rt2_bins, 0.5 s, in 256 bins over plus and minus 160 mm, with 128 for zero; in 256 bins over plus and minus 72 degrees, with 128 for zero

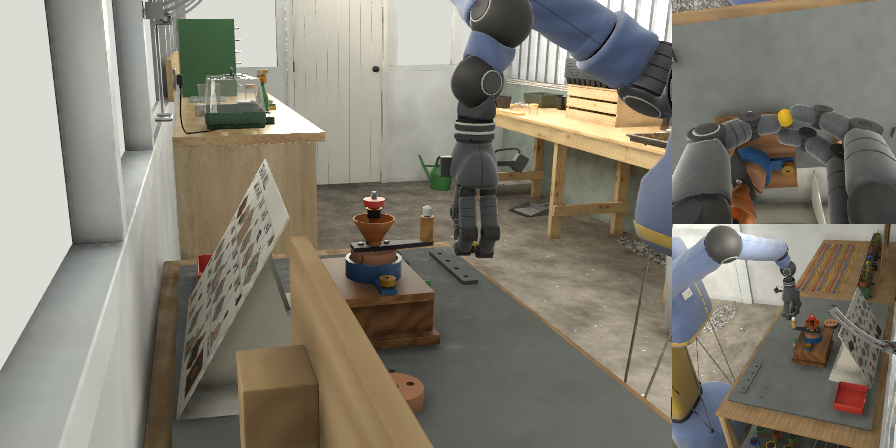R 667 13 161, 0 0 -100, 29 96 0, 1, tips 0 -14 159, 15 15 161, -15 2 158. Base. Camera 1202 888 487, -33 -91 -27, -94 34 -1

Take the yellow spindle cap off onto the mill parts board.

0 120 127 35 128 128 117 255 128 128 128 128 128 128 128 128 128 128 128 128
